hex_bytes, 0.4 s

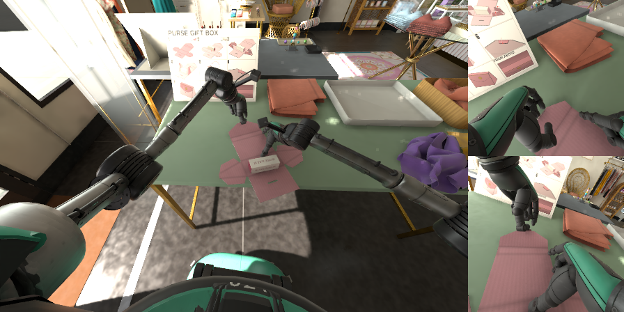R 106 452 406, -33 94 11, 15 -7 99, 71, tips 15 -11 123, 16 106 124, 6 44 74, -10 40 66, -21 39 60. L 39 417 498, 30 92 -25, -14 -21 -97, 18, tips 17 -24 106, 17 -69 108, 6 -44 74, -10 -40 66, -21 -39 59. Base. Camera 1269, -2 80 61, 100 2 0

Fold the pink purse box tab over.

7FC8017FD7E77F87FB4C080080080080080080080080080080080080080080080055CA207F8800800800D16800800800800800800800800800800800800800800800800800800
